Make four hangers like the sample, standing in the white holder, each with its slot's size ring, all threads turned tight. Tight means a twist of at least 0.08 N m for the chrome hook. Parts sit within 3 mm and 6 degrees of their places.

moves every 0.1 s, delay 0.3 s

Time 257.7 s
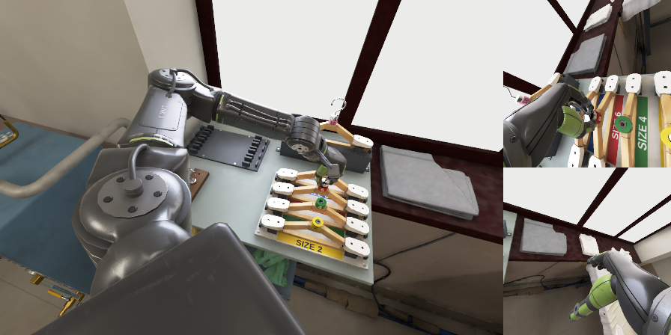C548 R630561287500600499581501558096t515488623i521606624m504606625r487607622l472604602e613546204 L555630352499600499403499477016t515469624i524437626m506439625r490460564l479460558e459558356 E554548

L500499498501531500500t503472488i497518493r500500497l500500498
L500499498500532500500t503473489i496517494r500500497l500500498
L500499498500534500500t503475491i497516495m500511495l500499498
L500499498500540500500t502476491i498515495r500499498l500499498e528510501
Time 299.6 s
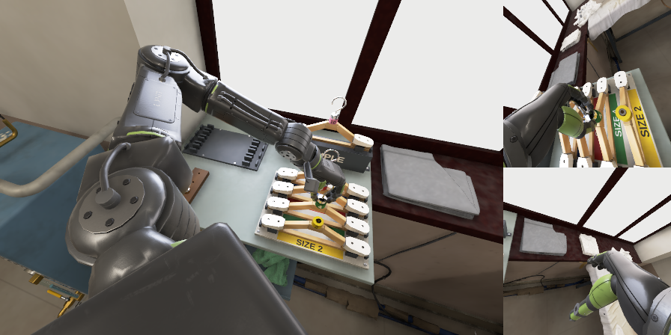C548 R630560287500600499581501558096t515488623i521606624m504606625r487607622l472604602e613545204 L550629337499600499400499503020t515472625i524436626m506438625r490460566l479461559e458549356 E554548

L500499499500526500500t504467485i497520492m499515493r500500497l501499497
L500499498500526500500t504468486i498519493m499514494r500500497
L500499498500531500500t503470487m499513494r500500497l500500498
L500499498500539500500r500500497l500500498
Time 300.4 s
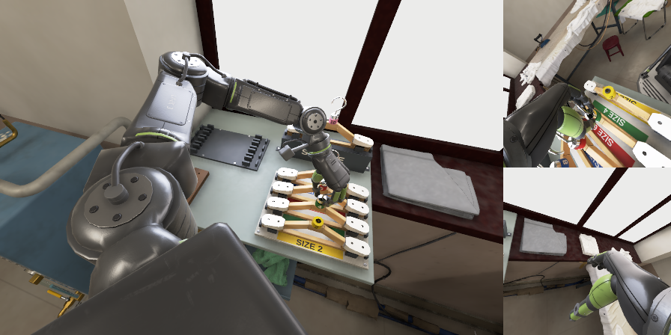C548 R630560287500600499581501558096t515488623i521606624m504606625r487607622l472604602e613545204 L550629337499600499444500583015t515468624i526437625m506440624r490460559l479460554e470555357 E554548

L498499498500555500500t503476491m499510496r500499499l500499499e550502491
L498499498501555500500t503477491i497515494m500509496l500499499
L498499498501555500500t503479493i497514495m500508497r499499499
L498500498501555501500t503478492i497515495r499499499e538498487
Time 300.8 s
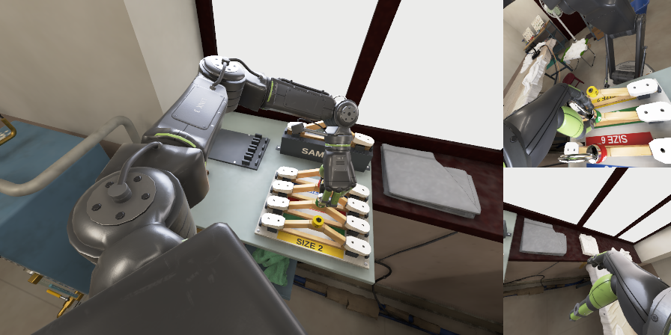C548 R630560287500600499581501558096t515488623i521606624m504606625r487607622l472604602e613545204 L550629337500600499522501597015t515468624i525437626m506440624r490459557l478459552e490557355 E554548

L498499499501555501500
L498499499500554500500t503476491m500509496r500499499e522492490
L498499499500551500500i497515495
L498499500500544500500
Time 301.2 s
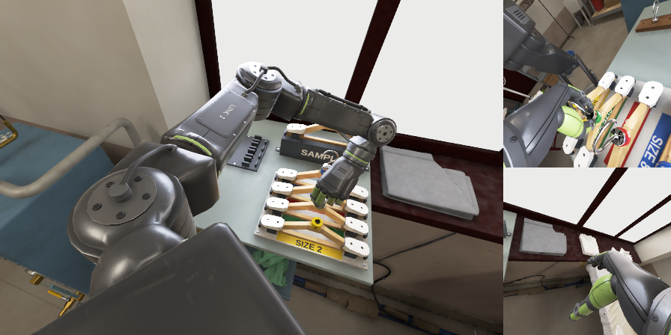C548 R630561287500600499581501558096t515488623i521606624m504606625r487607622l472604602e612545204 L550629336500600500587500549016t515469624i524437625m506440624r490458556l478458551e504555350 E554548

L498499500500533500500
L499499500500517500500
L499499499t502480493i497513495m499506497
Lt502484495i498512496m500505498
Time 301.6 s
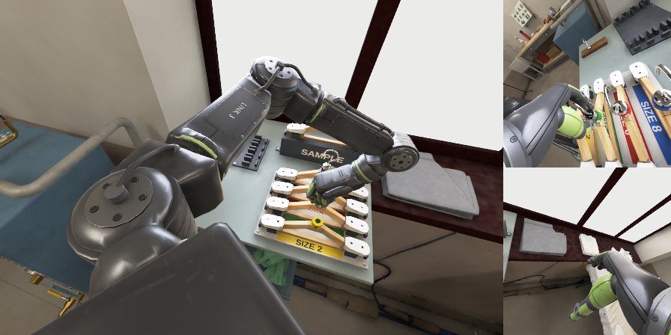C548 R630560287500600499581501558096t515488623i521606624m504606625r487607622l472604602e612545204 L549629336500600499599500485016t515469624i524437626m506440624r490457556l478458551e508552348 E554548

Lt502483495i498512496m500505498
Lt501489497i499508498m500503499
Lt500497500i499502500m500501500
L500499500t500501500i499498500m500499500
Lt500503500i499496500m500496500
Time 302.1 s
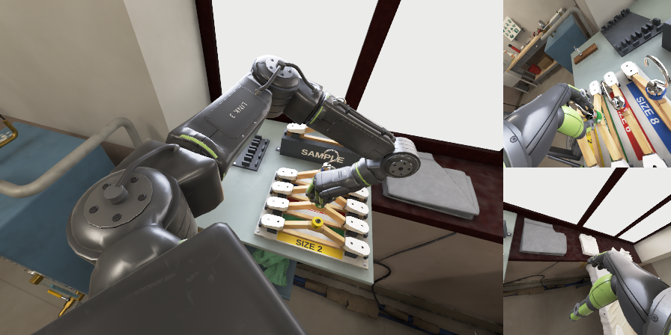C548 R630560287500600499581501558096t515488623i521606624m504606625r487607622l472604602e613545204 L549629336500600499598500481017t515470624i525437626m506440624r490457556l478458551e509552348 E554548

L500499499t500506500i500494500m500493500r500500501l500500501
L499497499t500511499i500489499m500486500r500500503l501502503
L499493499t500508500i500493500m500489501r500501504l501503504
L499489498500498500500m500494501r500502506l500501504e502493499
L499489497501492500500r500501504l500501502
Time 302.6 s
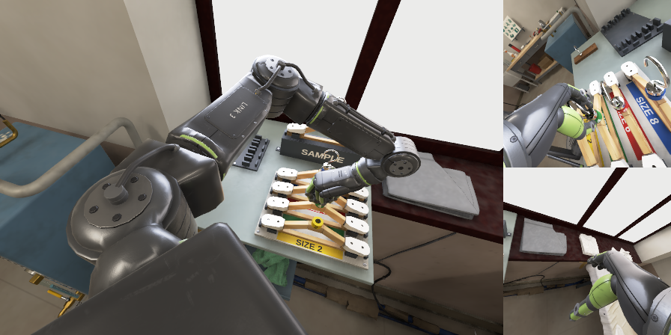C548 R630560287500600499581501558096t515488623i521606624m504606625r487607622l472604602e613545204 L550629336500600499598500481027t515475624i524431626m506434625r490457556l478458551e509552348 E554548

L501491497501480500500r500499503l500500502
L501494498500468500500r500500502
L501496500500456500500r500500502l500500503e493507504
L500498500500447500500l501500502e487506507
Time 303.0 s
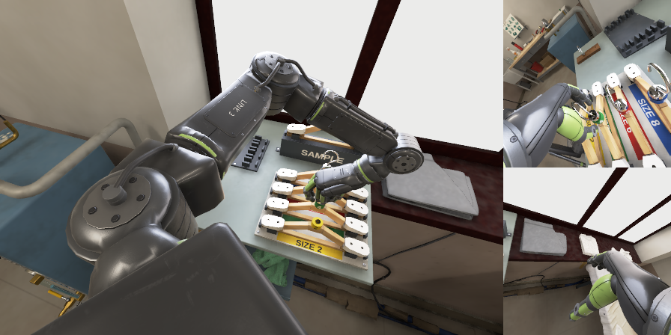C548 R630561287500600499581501558096t515488623i521606624m504606625r487607622l472604602e613546204 L550626336500600500600500491041t515481624i524425626m506425626r490459562l478461556e508551348 E554548

L500499501500444499500r500500502
L500499502500444499500r500501501l501500501e473505511
L500498502500445499500r500501501
L499499502500443499500e460502512
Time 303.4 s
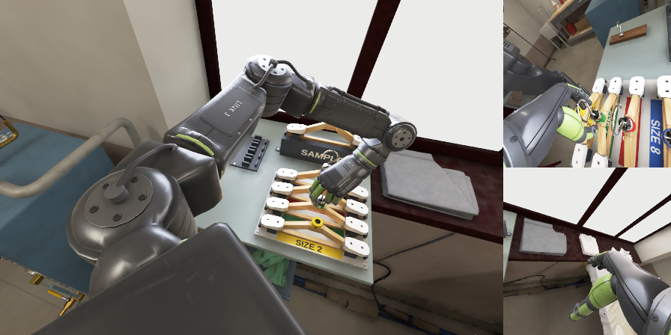C548 R630561287500600499581501558096t515488623i521606624m504606625r487607622l472604602e612545204 L550624336499600500582500557041t515481624i524425626m506426626r490459565l479461559e502553351 E554548

L498500501499443499500
L498499501500444499500
L498498501500444500500e451495504
L498499500500447499500
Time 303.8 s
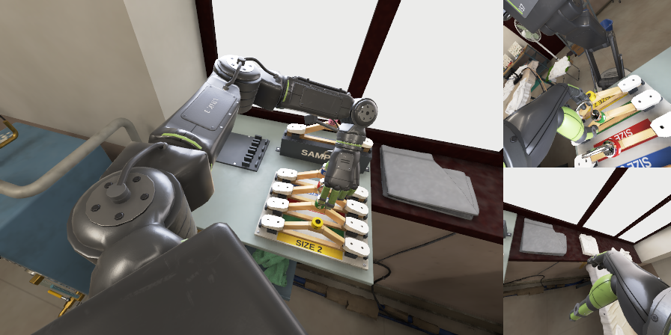C548 R630561287500600499581501558096t515488623i521606624m504606625r487607622l472604602e613545204 L551624337499600500510500599041t515481624i524425626m506426626r490460566l479461559e484554356 E554548

L498499499500453499500
Re500501500 L498499498500460499500e474489497
L498498499501463500500
L498498498500467500500e489486497
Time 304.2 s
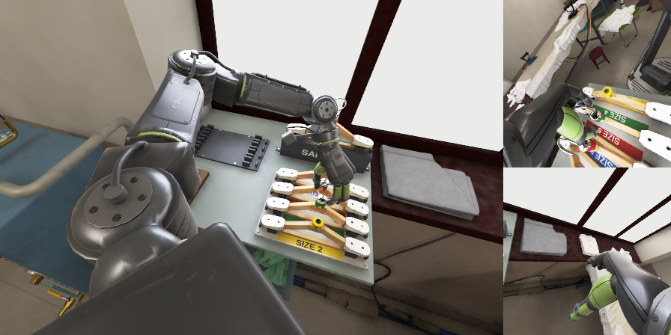C548 R630561287500600499581501558096t515488623i521606624m504606625r487607622l472604602e613545204 L551625338499600499434500575041t515481624i524425626m506426626r490460566l479461559e465552356 E554548

L498499497500471500500e491493498
L498499497500473500500e490503499
L499498498500472500500e491512500
L498500499500469500500
